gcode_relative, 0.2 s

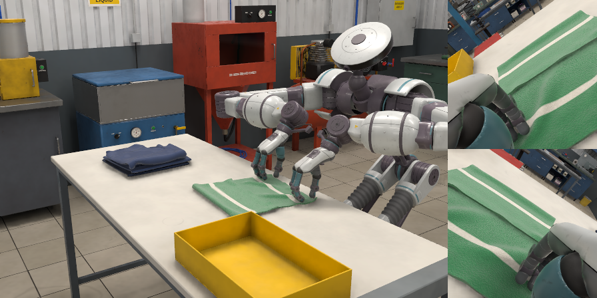R 625 -24 22, 5 -1 -100, 99 -12 5, 35, tips 21 27 154, 30 82 155, 6 83 154. L 655 210 23, 5 -1 -100, -100 8 -5, 35, tips 21 -27 154, 30 -82 155, 6 -82 155. Base. Camera 1756 1369 658, -53 -80 -29, -83 56 -1

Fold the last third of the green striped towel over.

T1 G91 G1 X2.3 Y0.0 Z0.1 A0.3 B-0.6 C0.0 S23.4
T1 M100 (thumb) -0.3 1.0 0.3
T1 M100 (index) 0.0 -3.3 0.1
T1 M100 (middle) 0.0 -2.8 0.1
T2 G91 G1 X2.0 Y-0.2 Z0.2 A0.0 B-0.1 C0.0 S22.2
T2 M100 (thumb) -0.1 -2.6 -0.6
T2 M100 (index) 0.0 3.0 0.1
T2 M100 (middle) 0.0 3.0 0.1
